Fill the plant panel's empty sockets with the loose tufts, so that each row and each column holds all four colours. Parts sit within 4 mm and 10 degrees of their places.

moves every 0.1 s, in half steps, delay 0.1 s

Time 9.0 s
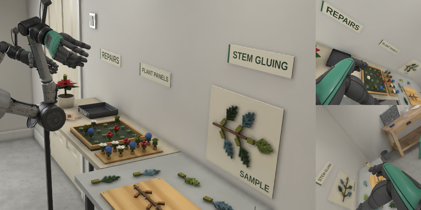C517 R445548554593535513509511401096t515488623i521606624m504606625r487607622l472604602e406612583 L375584675558534426424489436096t515512623i521394624m504394625r487393622l472396602e282632669

hold
B501498496
B502492484
B503484469
B504477455
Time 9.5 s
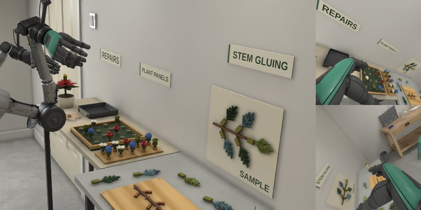C517 R446547549593535510506510401096t515488623i521606624m504606625r487607622l472604602e407612580 L380584673556534424422489438096t515512623i521394624m504394625r487393622l472396602e285632669

B505471444
B506467435
B507465430
B506464429
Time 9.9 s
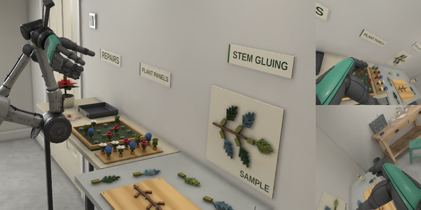C517 R452548515593535493489511401096t515488623i521606624m504606625r487607622l472604602e418612556 L409584649541534416413489453096t515512623i521394624m504394625r487393622l472396602e312632664

B506465432
B505469438
B505474447
B504480460
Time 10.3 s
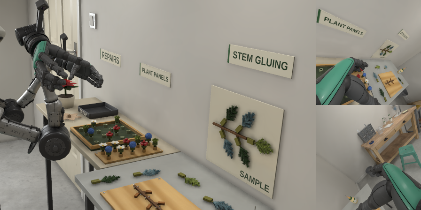C517 R451548477590536475470511405096t515488623i521606624m504606625r487607622l472604602e425612524 L435584617523535409405488471096t515512623i521394624m504394625r487393622l472396602e344632651

B503487474
L497500505
hold
hold
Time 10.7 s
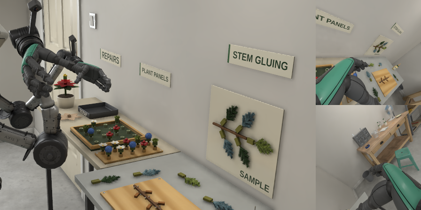C517 R449548466588536470464511408096t515488623i521606624m504606625r487607622l472604602e427612510 L442584606518535408403488477096t515512623i521394624m504394625r487393622l472396602e356632643

hold
hold
hold
hold
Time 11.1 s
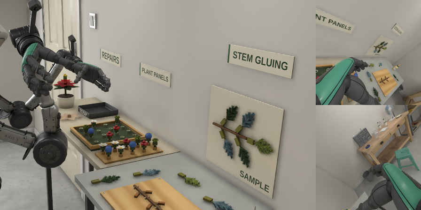C517 R449548466588536469464511407096t515488623i521606624m504606625r487607622l472604602e426612511 L441584606518535408403489477096t515512623i521394624m504394625r487393622l472396602e355632644

hold
hold
Li499500500m500507500r500502500
Li497500500m500533494r500520501l501508504
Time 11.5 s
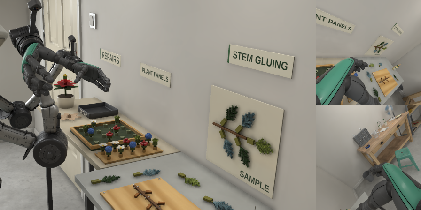C517 R449548467588535469464511407096t515488623i521606624m504606625r487607622l472604602e427612511 L441584607518534408403489477096t515512623i521394624m504394625r487393622l472396602e355632644

Li495500500m501555473r501551487l503537506
Li495500500m502551457r502562458l507561486
Lm502528461r502542447l506554460
Lr502516462l505527456
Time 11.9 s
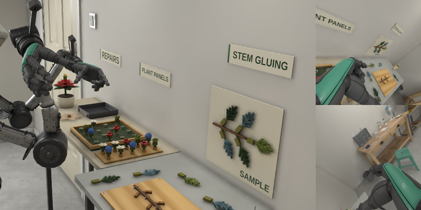C517 R449548467588535469464511407096t515488623i521606624m504606625r487607622l472604602e427612511 L441584606518534408403489477073t515512623i516395624m505453591r489455595l476448600e355632644

Lm501503491r501502486l501504474
Lm500501494r500500498l500500491
Lm500500496r500500498
Ll500500498
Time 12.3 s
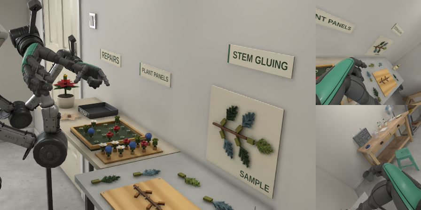C517 R449548467588535469464511407096t515488623i521606624m504606625r487607622l472604602e427612511 L441584606518534408403489477071t515512623i515395624m506457576r490460570l479462564e355632644

Lt500499500i500504501r500499497l500499496
L501502498504502500500t500494502i500512502l500499497
L503506495512504499500t500488501i500517501
L508512488521506497500t500485501i500514501
L513518482529508496500i500511500
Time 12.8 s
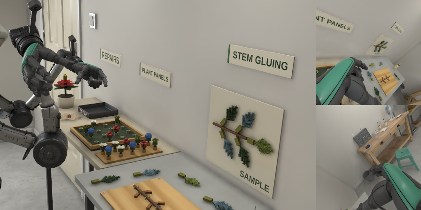C517 R449548467588535469464511407096t515488623i521606624m504606625r487607622l472604602e427612511 L442585606517538409403490478060t515507625i515406626m506457575r490459567l479461560e356631644

L514522480534508495500t500490500i500512500
L513522479536510496500t500488500i500511500
L513522479538510496500t500488500i500505500
L515522479538510496500t500490500i500504500
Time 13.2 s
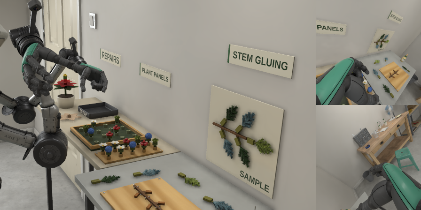C517 R449548467588535469464511407096t515488623i521606624m504606625r487607622l472604602e427612511 L444591602512558420402497483037t515491625i515422626m506457575r490459567l479461560e359627647

L513524478536510496500t500498499i500507499m500500499r500500499
L513524478536510496500t500502500i500501500
L513524478536510496500t500498500i499500500
L512524477536510496500t501490499i501508499r500500499l500500499
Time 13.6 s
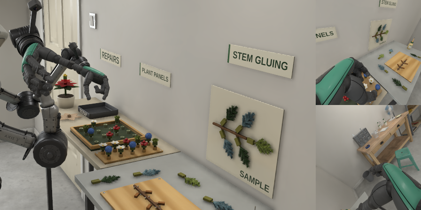C517 R449548467588535469464511407096t515488623i521606624m504606625r487607622l472604602e427612511 L448597598508578438400503491027t515484624i515427625m506457574r490459566l479461560e364621648

L512524477536510496500t500499500i500499500r500501500l501500500
L513524475537510494500t500499500i500498500m500500501
L513524475537510494500r500500501
L512524477536510496500
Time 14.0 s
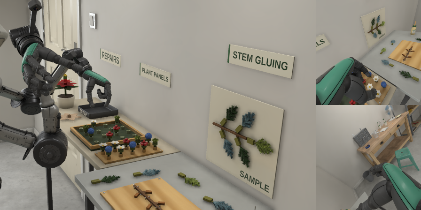C517 R449548467588535469464511407096t515488623i521606624m504606625r487607622l472604602e427612511 L451603594507592461400507500024t515481624i515427625m506457574r490460566l479461560e369617647

L512526477536510496500
L513526475536510496500
L513526475536510496500
L512528477536510496500
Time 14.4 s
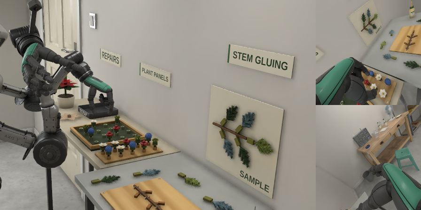C517 R449548467588535469464511407096t515488623i521606624m504606625r487607622l472604602e427612511 L453609590507599487401509510024t515480624i515426625m506457575r490460566l479461560e374613645

L512528477536510496500
L512528477536510496500
L513528475536510496500
L513530475536510496500
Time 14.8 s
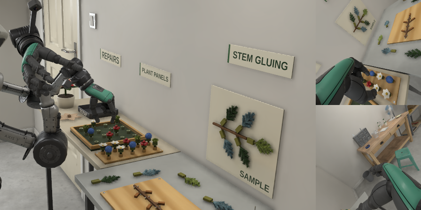C517 R449548467588535469464511407096t515488623i521606624m504606625r487607622l472604602e427612511 L456615586510599513402507520024t515480624i515426625m506457575r490460566l479461560e379609641

L512530477536510496500
L510530476536510496500
L508526479531508496500
L506522483527508496500
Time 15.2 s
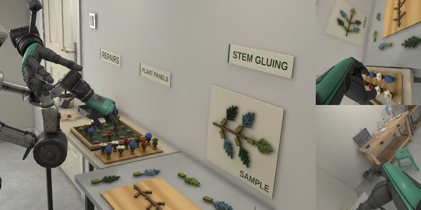C517 R449548467588535469464511407096t515488623i521606624m504606625r487607622l472604602e427612511 L459622582514591539404503528024t515480624i515426625m506457575r490460566l479461560e384607636

L506516487519506498500
L504510493512504499500
L502504496505502498500
hold
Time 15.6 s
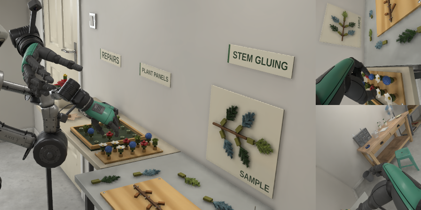C517 R449548466588535469464511407096t515488623i521606624m504606625r487607622l472604602e427612511 L461625579518584551406500533024t515480624i515426625m506457575r490460566l479461560e386606632

hold
L496510500
L494524499497500501500
L494542499
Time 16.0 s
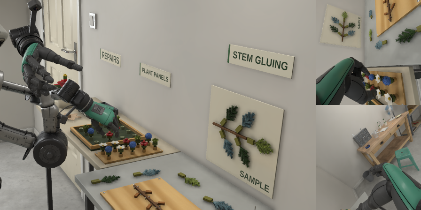C517 R449548466588535469464511407096t515488623i521606624m504606625r487607622l472604602e427612511 L461626579518583552406500533024t515480624i515426625m506457575r490460566l479461560e386606632

L496554500
L498556499
L500550500e491514504
L500536500
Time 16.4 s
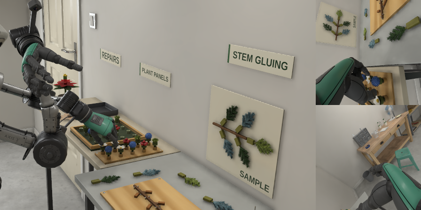C517 R449548467588535469464511407096t515488623i521606624m504606625r487607622l472604602e427612511 L460637579518584551406500533024t516480624i515426625m506457575r490460566l479461560e384611633

L500522500
L498510499
hold
hold
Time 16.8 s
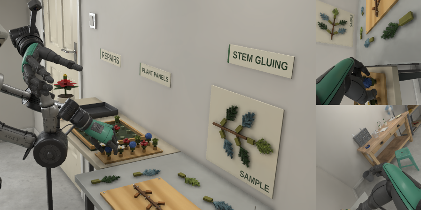C517 R449548467588535469464511407096t515488623i521606624m504606625r487607622l472604602e427612511 L460643579518584551406500533024t516480624i515426625m506457575r490460566l479461560e383612633

hold
L500502500t500497500i500502500
L500504500t500494500i500505500
hold
Lt500495500i500505500
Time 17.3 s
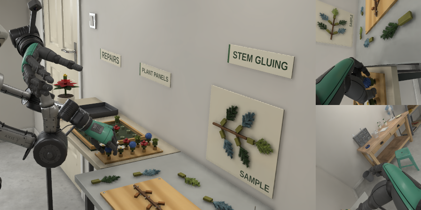C517 R449548467588535469464511407096t515488623i521606624m504606625r487607622l472604602e427612511 L460643579518584551406500533019t516477624i515428625m506457575r490460566l479461560e383613633

Lt500496500i500505500
Lt500496500i500505500
Lt499496500i500505500
Lt499496500i500505500
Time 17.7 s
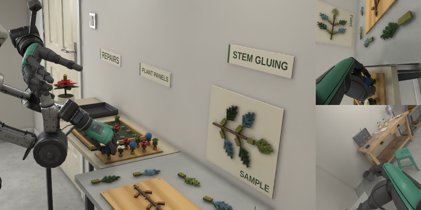C517 R449548467588535469464511407096t515488623i521606624m504606625r487607622l472604602e427612511 L460643579518584551406500533011t516472624i515434625m506457575r490460566l479461560e383613633

Lt499496500i500505500
Lt500501500i500501500
Lt501494498i501507498m500500499r500500499l500500499
Lt502487496i502513496m500500497r500500497l500500497
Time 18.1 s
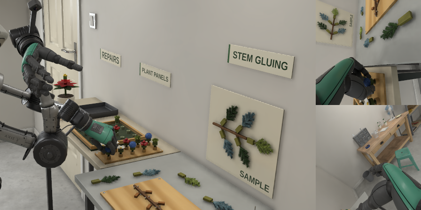C517 R449548467588535469464511407096t515488623i521606624m504606625r487607622l472604602e427612511 L460643579518584551406500533009t515471625i515437626m506457575r490460566l479461560e383613633

L500498500t502482494i503516494
L500486500m500500497r500500497l501500497
L499468502i502516494m500500497r500500497l501500497
L497446505m500500497r500500497
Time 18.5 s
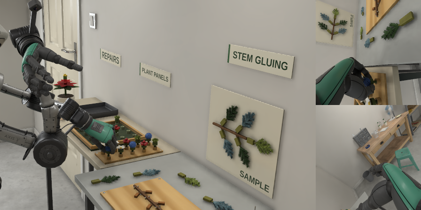C517 R449548467588535469464511407096t515488623i521606624m504606625r487607622l472604602e427612511 L460641579518584551406500533006t515468624i517438625m506457571r490460563l479461556e383612633

L496432516m500500497r500500497l500500498
L488436547m500500497r500500497l500500498
L479448579
L471466598m500500497r500499498l500499498e453484577
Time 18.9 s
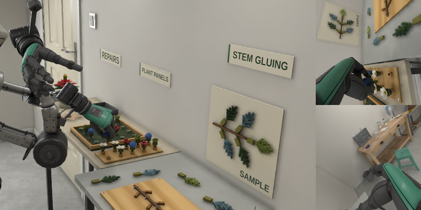C517 R449548466588536469464511407096t515488623i521606624m504606625r487607622l472604602e427612511 L458628586518584551406500533006t515468624i515438625m507456567r490460559l479461553e383608637

L471480604
L471490606m500500497r500499498
L470498606
L470500606499500502500m500499498r499499499l500499499
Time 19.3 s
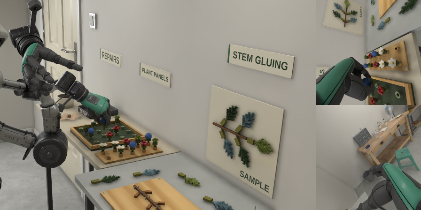C517 R449548467588535469464511407096t515488623i521606624m504606625r487607622l472604602e427612511 L451624609519584551406500534006t515468624i515438625m507456564r491459557l479460552e370606653

L470502606
L470506606
L471510602r500498499e413474544
L475518590
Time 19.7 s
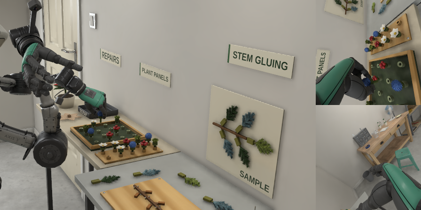C517 R449548467588535469464511407096t515488623i521606624m504606625r487607622l472604602e427612511 L444625632518584551406500534007t515468624i515438625m507455563r490459556l478459551e351604666

L479524574
L487536545
L496544518
L499540502
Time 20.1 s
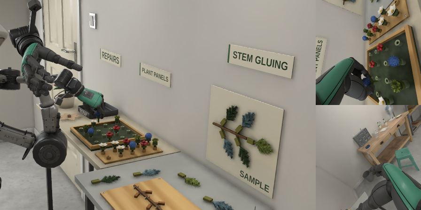C517 R448548467588535469464511407096t515488623i521606624m504606625r487607622l472604602e426612511 L440631645518584551406500534007t515468624i515438625m507455563r490457556l478459551e337600671

L500526500
L498512499
hold
hold
